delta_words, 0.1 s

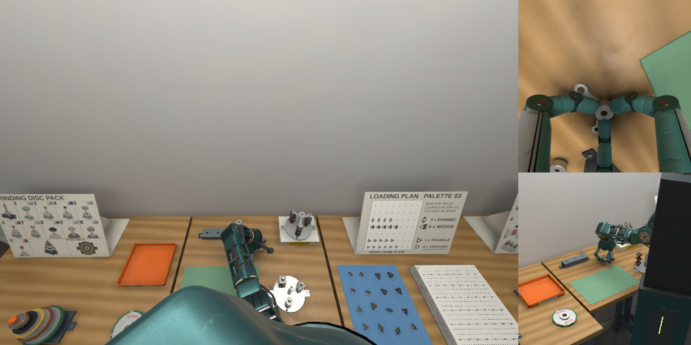R -33 876 348, 0 100 0, -87 0 -49, 18, tips 0 -18 135, 14 8 136, -16 9 136. Base. Head 50 46. Camera 1729, 0 72 69, 100 0 0

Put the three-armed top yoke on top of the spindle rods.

R up 4 close 15t500504497i492496495m508496495 B500500500 E500500
